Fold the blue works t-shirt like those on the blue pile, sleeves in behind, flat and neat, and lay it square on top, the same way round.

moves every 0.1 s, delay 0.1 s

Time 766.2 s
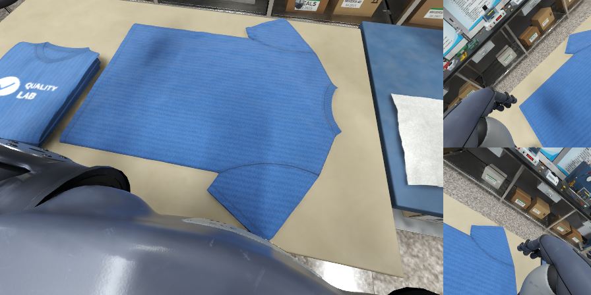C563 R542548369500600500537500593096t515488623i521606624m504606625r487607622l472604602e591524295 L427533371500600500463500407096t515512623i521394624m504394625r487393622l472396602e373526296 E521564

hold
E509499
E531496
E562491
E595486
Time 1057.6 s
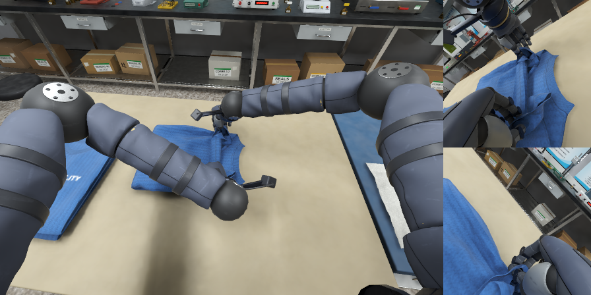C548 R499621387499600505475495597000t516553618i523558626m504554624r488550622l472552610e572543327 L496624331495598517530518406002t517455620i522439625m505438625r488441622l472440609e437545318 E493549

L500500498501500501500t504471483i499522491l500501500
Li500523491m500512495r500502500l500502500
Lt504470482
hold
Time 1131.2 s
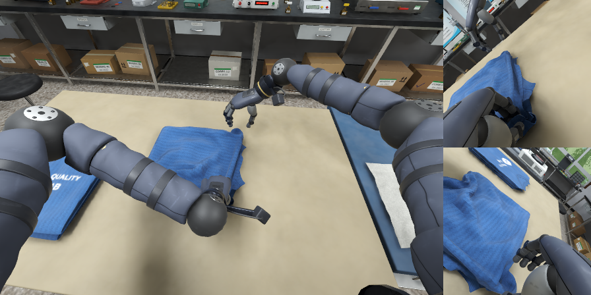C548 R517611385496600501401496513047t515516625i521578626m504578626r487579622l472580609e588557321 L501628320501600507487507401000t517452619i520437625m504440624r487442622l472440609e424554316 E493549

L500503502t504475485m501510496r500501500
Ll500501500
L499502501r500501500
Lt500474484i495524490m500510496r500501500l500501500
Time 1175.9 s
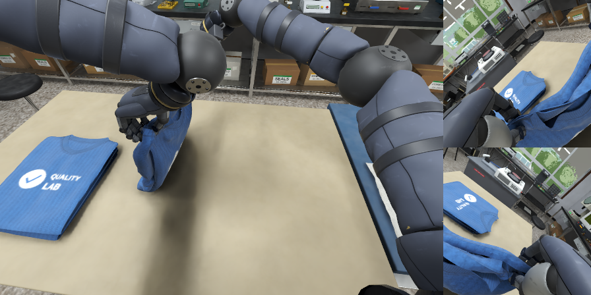C548 R474568388482598504404482520000t517544622i521558626m501557626r487549622l473551610e561536328 L462568333485599506592516463002t516458622i520441626m505442625r488446622l473446609e423494295 E493549

R490484498500503499500 L485485499500503500500e488487482
R491484498500503499500 L485485499500503500500
R493485498500503499500 L486486500500503499500
R494487498499503499500 L487486500500504499500
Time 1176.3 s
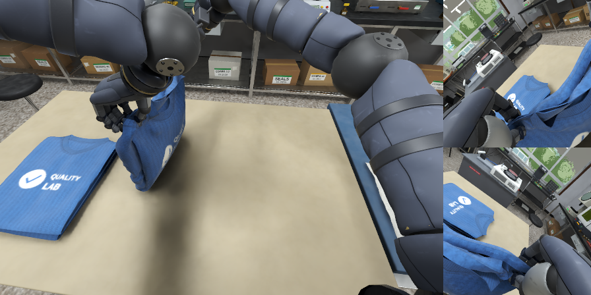C548 R469561387484599504404484525000t516544622i520559626m501557627r487549622l473550610e556532328 L455561333486599506590515459002t516458622i520441626m505442625r488446622l473446609e417489288 E493549

R496486498499504499500 L489486500500504500500
R498487497500504499500 L491486499500504500500
R500487496500504499500 L493487499500504500500
R502488496500505499500 L494488498500504500500
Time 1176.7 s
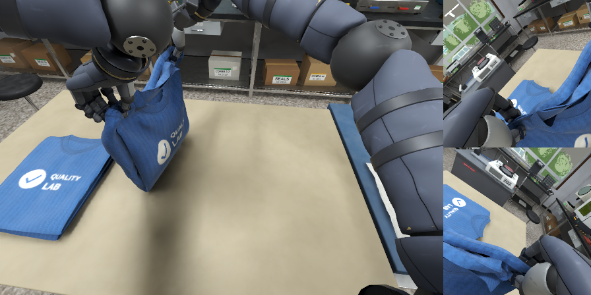C548 R467555386486599504406485530000t516544622i520559626m501557627r487549622l473550610e554527327 L450555333487599507588514454001t516458622i520441626m505442625r488446622l473446609e410488283 E493549

R505488495500506499500 L494488498500506499500
R508488493500507499500e513484495 L494488498499508499500
R512487491500509499500 L495488498499509499500
R514487489499511499500 L495488498500510499500
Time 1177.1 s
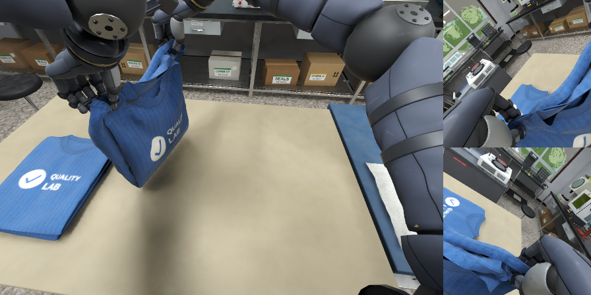C548 R469550384488599505409487538000t516544622i520559626m501557627r487549622l473550610e557522325 L447550332489599507583513446001t516458622i520441626m505442625r488446622l473446609e404488278 E493549

R515488488499512500500 L495488499500511500500
R516489487499512499500 L495488499499512500500
R517489486500513499500 L496489499499513499500
R517490485500513499500 L496490500500514499500e483505486
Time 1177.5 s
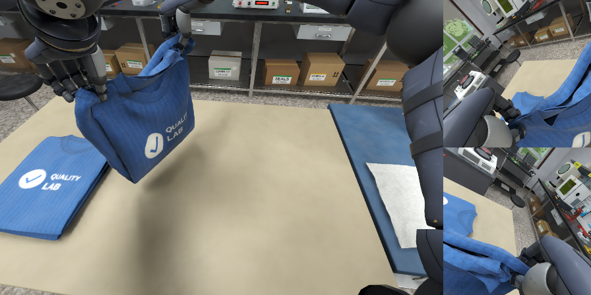C548 R476545379490599506417489554000t516544622i520558626m501557627r487549622l473550610e566514321 L445545332491599508573512433001t517458622i520441626m505442625r488446622l473446609e397490273 E493549

R517491483499513499500 L497491500500514499500e485506488
R517491483499513499500 L498492500499513499500e484511494
R517493484499513499500 L498494501499512499500e485513497
R516495485499512499500e512482484 L499496501499512499500i499526488
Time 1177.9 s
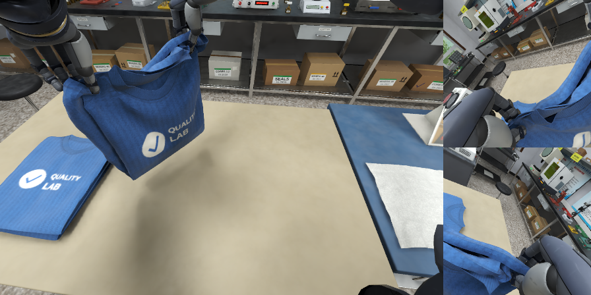C548 R483541372493599508429490570000t516544622i520558626m501557627r487549622l473550610e575506315 L444541332494599509557510419001t517457622i520441626m505442625r488447622l473446609e390493269 E493549

R514496485499511499500 L501496501499511499500
R514496484499510499500 L502497500499510500500
R514498484498510499500 L503498500499510500500m500512495
R515499486498510499500 L503498500499510499500
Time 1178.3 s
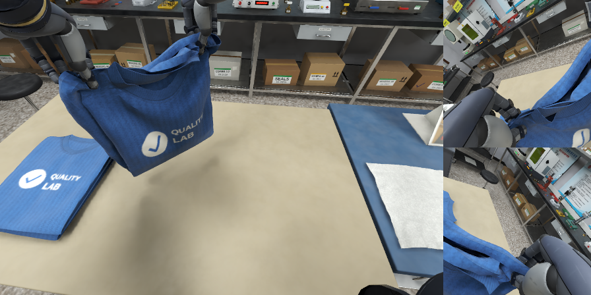C548 R490539365495600507442491581000t516544622i520558626m501557627r487549622l473550610e580499308 L444539333496600508543508410001t518457622i521441626m505441625r488447622l473446609e385497267 E493549

R514498486499509499500 L504498501499509499500
R513498485499509499500 L505498500499508500500r500502500l500501500
R514498485499509499500 L507498500499508500500t502466480
R515498485499508499500e508491487 L508498500499509499500
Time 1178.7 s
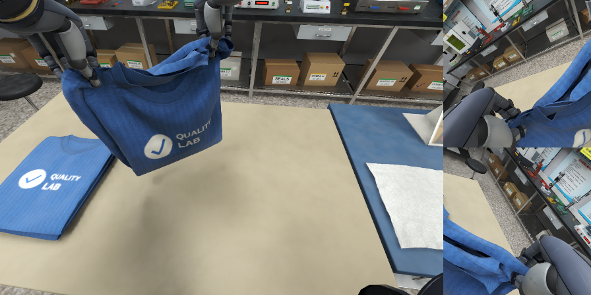C548 R496539358497600506454493589000t516544622i520558626m501557627r487549622l473550610e584496303 L446539333498600506530507405000t519456622i521440626m504442625r488447622l473446609e383499267 E493549

R515498485498508499500e508491487 L508499500499509499500
R514499485498508500500e508493488 L507499499499508500500i498527488
R513499486499508499500 L508499500499507500500t502466479
R513499486499507499500 L509499500498507499500m501512494
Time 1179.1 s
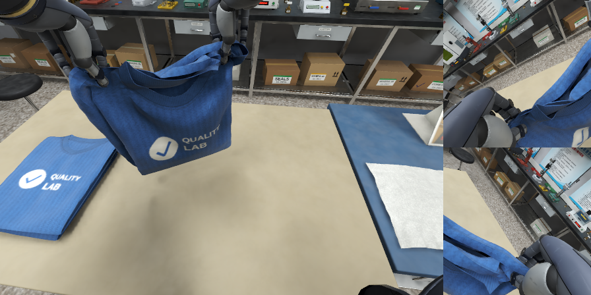C548 R502538352498600504466496594000t516544622i520558626m501557627r487549622l473550610e588492297 L449538332499600505517505402000t519456622i521440627m504442625r487448622l473447609e382500268 E493549

R513499487499507500500 L510499500498507499500i498528487
R513499487498507500500 L510499499499507500500
R513499487498506499500 L509500499499507500500
R512499487499506499500 L509499499499506500500
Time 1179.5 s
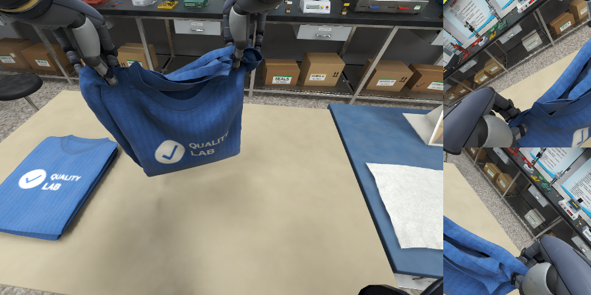C548 R508538346499600503477497597000t516544622i520558626m501557627r487549622l473550610e591491293 L453538332500600503507503400000t520456622i521439627m505442625r488448622l473447609e383501269 E493549

R511499488499506500500 L509499500499506500500
R511500489499506500500 L509500499499506500500e503497501
R511500490499505499500 L509500499499505500500
R509500490499504499500 L508499499499504500500
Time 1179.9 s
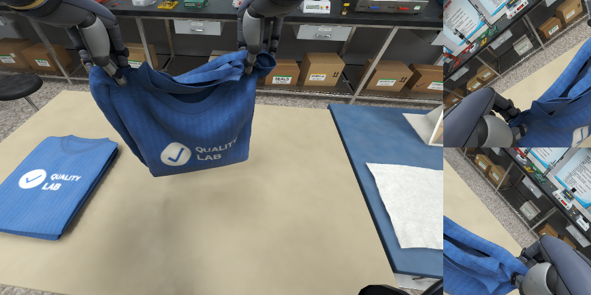C548 R513538340499600501485499599000t516544622i520558626m501557627r487549622l473550610e594490289 L457538332500600501497501400000t520456622i521439627m505442625r488448622l473447609e384500271 E493549

R505499494499503500500 L505499500500503500500
L501500500
hold
hold
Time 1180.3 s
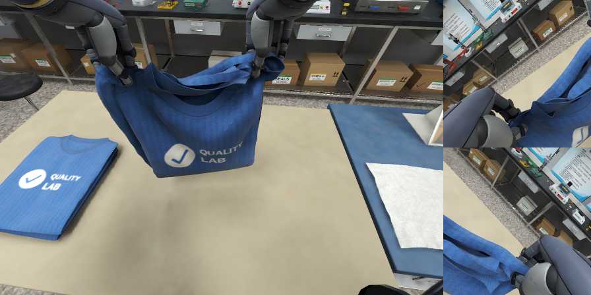C548 R515538338500600500490500599000t516544622i520558626m501557627r487549622l473550610e596490288 L459538332500600501493500400000t520456622i521439627m505442625r488448622l473447609e385500271 E493549

hold
hold
hold
hold
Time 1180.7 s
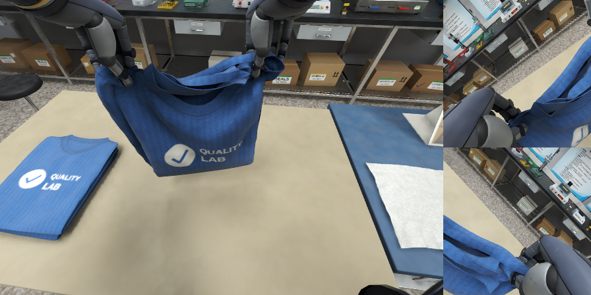C548 R515538338500600500490500599000t516544622i520558626m501557627r487549622l473550610e596490288 L459538332500600501493500400000t520456622i521439627m505442625r488448622l473447609e385500271 E493549

hold
hold
hold
hold
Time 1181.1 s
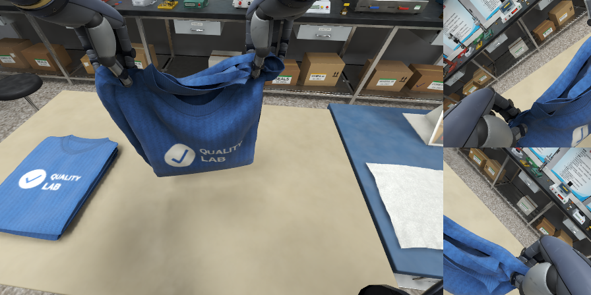C548 R515538338500600500490500599000t516544622i520558626m501557627r487549622l473550610e596490288 L459538332500600500493500400000t520456622i521439627m505442625r488448622l473447609e385500271 E493549

hold
hold
hold
hold
hold
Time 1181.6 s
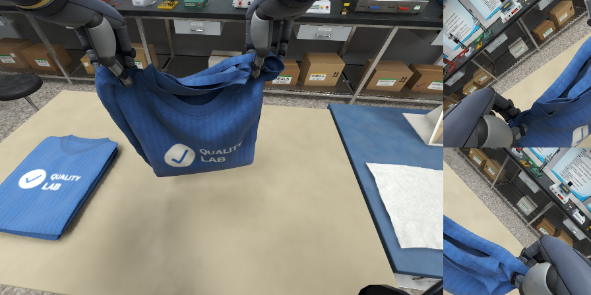C548 R515538338500600500490500599000t516544622i520558626m501557627r487549622l473550610e596490288 L459538332500600500493500400000t520456622i521439627m505442625r488448622l473447609e385500271 E493549

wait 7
B499500504
B498500512
B497500520
B496500528
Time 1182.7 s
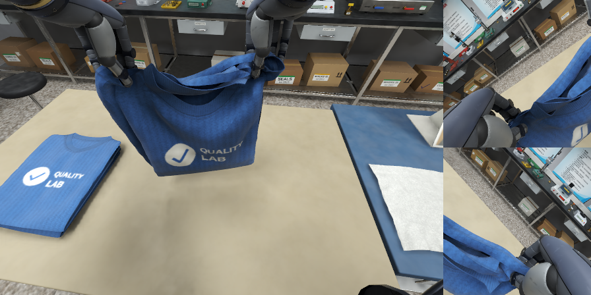C548 R515538338500600500490500599000t516544622i520558626m501557627r487549622l473550610e596490287 L459538332500600500493500400000t520456622i521439627m505442625r488448622l473447609e385500272 E493549

B495500535
L499499499 B494500542
B493500548
R499500499 B492500554
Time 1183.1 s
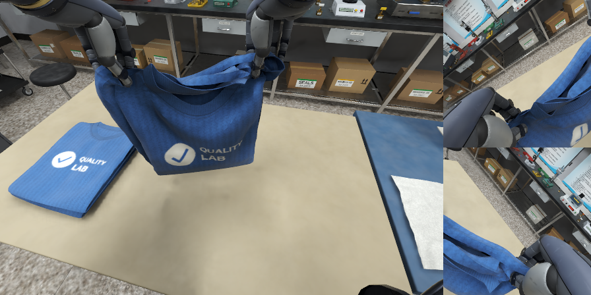C548 R515538338500600500490500599000t516544622i520558626m501557627r487549622l473550610e597490286 L459538332500600500493500400000t520456622i521439627m505442625r488448622l473447609e386500274 E493549

L499500499 B491499560
R499499499 B490499565
B490499569
L500499499 B490499572
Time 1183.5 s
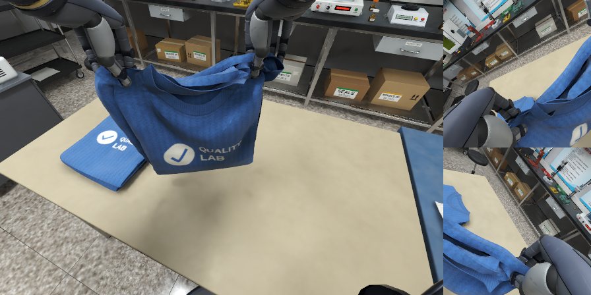C548 R515538338500600500490500599000t516544622i520558626m501557627r487549622l473550610e597490286 L459538332500600500493500400000t520456622i521439627m505442625r488448622l473447609e386500275 E493549

B489499576
R500500500 B488499579
R500500499500499500500 L500499499500499500500 B488499581
B488499582
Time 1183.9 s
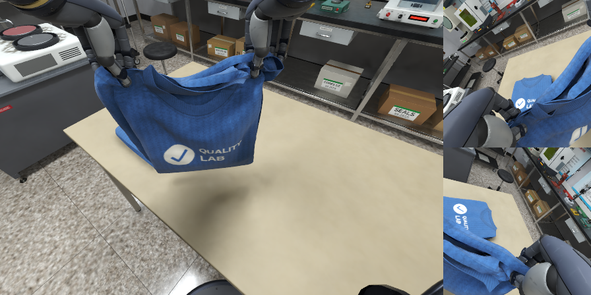C548 R515538338500600500490500599000t516544622i520559626m501556626r487549622l473550610e597490285 L459538332500600500493500400000t520455622i521439627m505442625r488448622l473447609e386500275 E493549

R500499499 L500500499 B488499582
B488499582
B488499581
B488499579
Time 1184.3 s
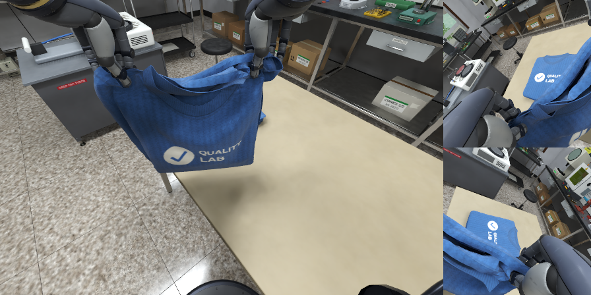C548 R515538337500600500489500599000t516544622i520559626m501556626r487549622l473550610e597490286 L459538332500600500494500400000t520455622i522439627m505442625r488448622l473447609e386500275 E493549

B488499576
B489499573
B490499569
B491499564
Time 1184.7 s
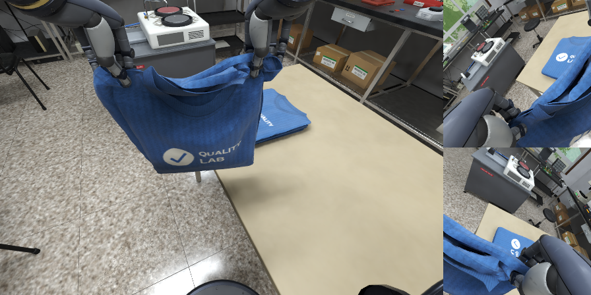C548 R515538338500600500489500599000t517545622i520559626m501556626r487549622l473550610e597490286 L459538332500600500494500400000t520455622i522439627m505442625r488448622l473447609e386500275 E493549

B491499559
R501500500 L501499500 B492499554
Ri499472487 B493499548
B494499541
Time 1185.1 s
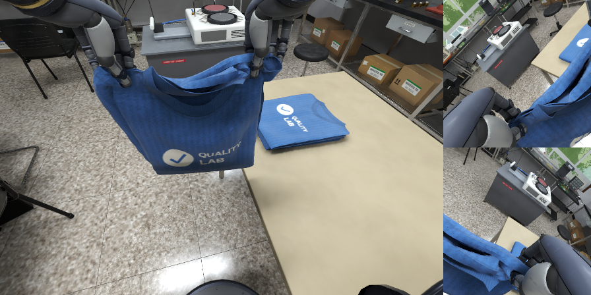C548 R515538338500600500489500599000t517545622i520559626m501556626r487549622l473550610e597490287 L459538332500600500494500400000t520455622i522439627m505442625r488448622l473447609e386500274 E493549

L501500501 B495499534
Rm503486493 B496500527
R502500500r500499500 B497500520
B498500513
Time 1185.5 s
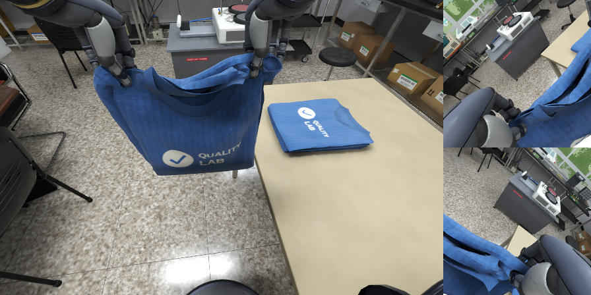C548 R515538338500600500489500599000t517545622i521559627m501556626r487549622l473550610e596490288 L459538332500600500494500400000t520455622i522439627m505442625r488448622l473447609e385500272 E493549

R501499500500501500500 L502500500500501500500
hold
hold
hold
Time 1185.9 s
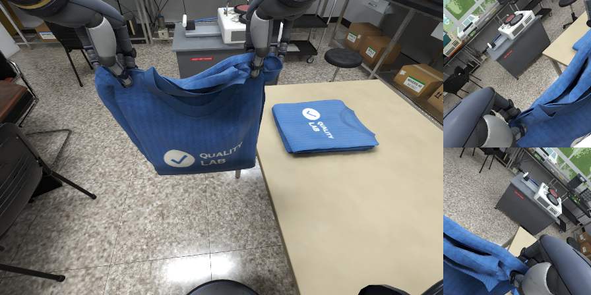C548 R515538338500600500490500599000t517545622i521559627m501555626r487548622l473550610e595490288 L460538332500600500493500400000t520455622i522439627m505442625r488448622l473447609e385500272 E493549

hold
R500500499
hold
hold
